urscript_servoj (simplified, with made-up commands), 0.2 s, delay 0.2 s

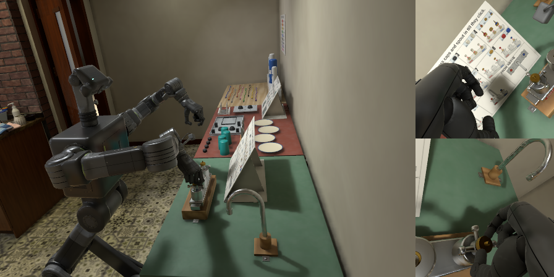R joints 99 -1 -100 105 71 -108 142, 377 49 134, 0 0 -100, 80 -60 0, 10, tips 20 29 107, 18 63 108, 6 45 62, -10 42 56, -22 42 51. L joints 123 92 -90 129 -83 79 -160, 338 340 293, 0 0 -100, -94 34 0, 19, tips 17 -23 107, 17 -71 108, 7 -43 74, -10 -40 66, -21 -39 60. Torso joints 296. Base. Camera 664 -969 747, -19 91 -36, 98 16 -11
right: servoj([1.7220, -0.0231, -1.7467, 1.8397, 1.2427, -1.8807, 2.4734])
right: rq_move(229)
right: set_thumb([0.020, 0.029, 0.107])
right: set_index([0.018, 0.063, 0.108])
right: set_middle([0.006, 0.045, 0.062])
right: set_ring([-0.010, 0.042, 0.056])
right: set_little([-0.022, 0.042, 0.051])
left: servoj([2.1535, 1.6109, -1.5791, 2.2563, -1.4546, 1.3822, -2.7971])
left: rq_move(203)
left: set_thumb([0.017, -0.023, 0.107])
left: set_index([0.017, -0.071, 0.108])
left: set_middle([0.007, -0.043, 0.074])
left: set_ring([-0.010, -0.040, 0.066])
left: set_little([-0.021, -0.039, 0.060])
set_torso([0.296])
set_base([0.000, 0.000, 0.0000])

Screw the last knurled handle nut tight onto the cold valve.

right: servoj([1.6947, -0.0543, -1.7251, 1.7660, 1.3032, -1.9566, 2.6024])
right: rq_move(225)
right: set_thumb([0.020, 0.028, 0.107])
right: set_index([0.017, 0.064, 0.108])
right: set_middle([0.006, 0.045, 0.063])
right: set_ring([-0.011, 0.042, 0.057])
right: set_little([-0.021, 0.042, 0.051])
left: servoj([2.1541, 1.6090, -1.5786, 2.2573, -1.4543, 1.3828, -2.7944])
left: rq_move(204)
left: set_ring([-0.010, -0.041, 0.066])
set_base([0.000, 0.000, 0.0002])
